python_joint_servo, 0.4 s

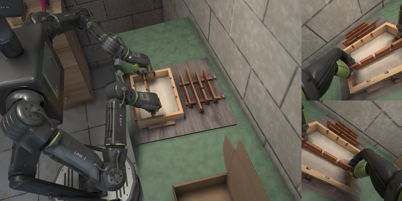R joints 39 25 -62 123 12 -96 70, 417 -36 80, 5 9 -99, 100 0 5, 2, tips 14 37 124, 21 53 126, 5 54 125, -10 43 56, -22 42 51. L joints 40 53 -62 131 24 -75 73, 419 158 77, 6 -13 -99, -100 1 -6, 2, tips 14 -36 124, 24 -53 125, 3 -53 125, -11 -43 56, -22 -42 51. Torso joints 452. Base. Camera 389 -744 1021, 3 62 -78, 98 -17 -10
right.servo_j([0.674, 0.432, -1.085, 2.155, 0.206, -1.684, 1.219])
right.gripper.move(0.002)
right.move_thumb(0.014, 0.037, 0.124)
right.move_index(0.021, 0.053, 0.126)
right.move_middle(0.005, 0.054, 0.125)
right.move_ring(-0.010, 0.043, 0.056)
right.move_little(-0.022, 0.042, 0.051)
left.servo_j([0.698, 0.930, -1.083, 2.278, 0.421, -1.317, 1.268])
left.gripper.move(0.002)
left.move_thumb(0.014, -0.036, 0.124)
left.move_index(0.024, -0.053, 0.125)
left.move_middle(0.003, -0.053, 0.125)
left.move_ring(-0.011, -0.043, 0.056)
left.move_little(-0.022, -0.042, 0.051)
torso.move(0.452)
base.move(0.000, 0.000, 0.000)

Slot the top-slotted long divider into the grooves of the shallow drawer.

right.servo_j([0.651, 0.440, -1.100, 2.131, 0.184, -1.650, 1.222])
right.gripper.move(0.000)
right.move_thumb(0.019, 0.064, 0.112)
right.move_index(0.020, 0.038, 0.119)
right.move_middle(0.006, 0.044, 0.119)
right.move_ring(-0.010, 0.042, 0.056)
right.move_little(-0.021, 0.041, 0.051)
left.servo_j([0.670, 0.924, -1.097, 2.255, 0.387, -1.291, 1.273])
left.gripper.move(0.000)
left.move_thumb(0.019, -0.063, 0.112)
left.move_index(0.021, -0.041, 0.119)
left.move_middle(0.005, -0.040, 0.118)
left.move_little(-0.021, -0.041, 0.051)
